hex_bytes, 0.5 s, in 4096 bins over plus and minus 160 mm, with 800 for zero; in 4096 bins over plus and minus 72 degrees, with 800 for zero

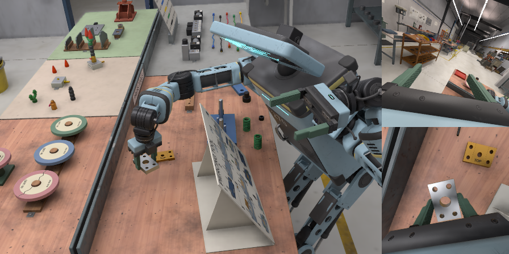R -223 915 1204, -10 99 13, 79 0 61, 56. L 181 501 796, -96 7 -28, -29 -16 94, 110. Base. Camera 1013, -4 54 84, 100 7 0

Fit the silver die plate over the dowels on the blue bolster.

8018107E47FF8008079B68008008008008008000007FA8007FF
